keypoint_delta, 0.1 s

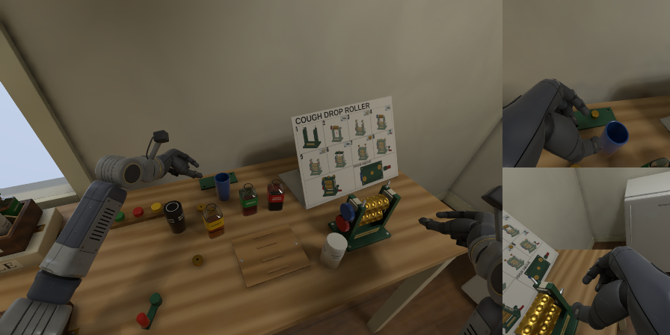R 390 390 313, -22 63 75, 95 -3 31, 18, tips 15 24 124, 15 70 125, 7 44 74, -10 40 66, -21 39 59. L -165 439 537, 69 68 26, 36 0 -93, 21, tips 15 -21 124, 15 -72 125, 7 -44 74, -10 -41 66, -22 -39 60. Base. Camera 583, 0 63 78, 100 0 0

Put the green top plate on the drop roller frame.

R500500500495500498504499501t500500500i500500500m500500500r500500500l500499500 L505534539495502502499502494t500500500i500500500m500500499r500500500l500500500 B500500500
